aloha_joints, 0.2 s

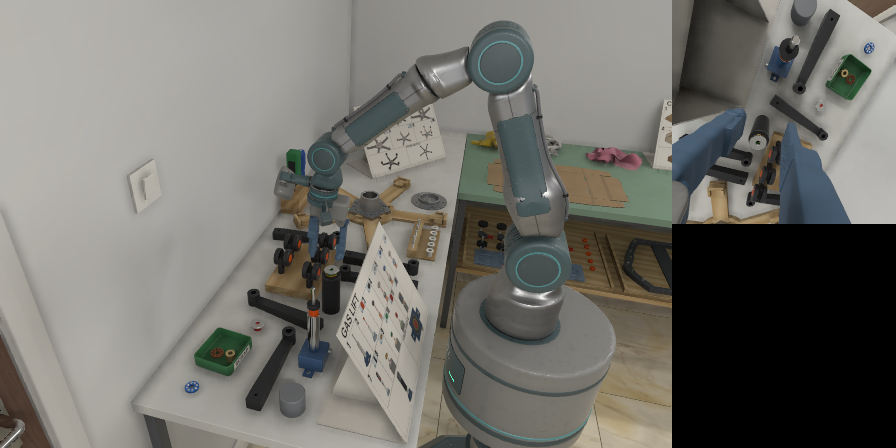R joints 15 14 117 2 42 83, 491 -121 250, 12 -1 -99, 98 -16 12, 47. Torso joints 164. Base. Camera 446 853 908, 0 -86 -52, -100 -1 1
[0.268, 0.246, 2.044, 0.031, 0.732, 1.440, 0.52, 0.164, 0.000, 0.000, 0.000]

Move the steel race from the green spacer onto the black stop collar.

[0.371, 0.300, 2.050, 0.040, 0.672, 1.330, 0.52, 0.164, 0.000, 0.000, 0.000]
